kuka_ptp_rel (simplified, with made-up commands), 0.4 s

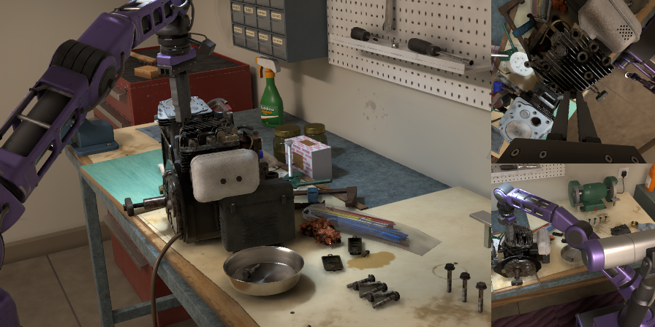R joints -35 55 24 31 -19 93 -72, 518 450 258, 3 5 -100, -87 -49 -6, 12. Torso joints 118. Camera 34 -1009 663, 37 87 -32, 91 -41 -7

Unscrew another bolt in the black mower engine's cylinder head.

PTP_REL {A1 0.80, A2 1.27, A3 5.31, A4 -1.70, A5 -4.77, A6 1.71, A7 -48.76}
GRIP(0.1)
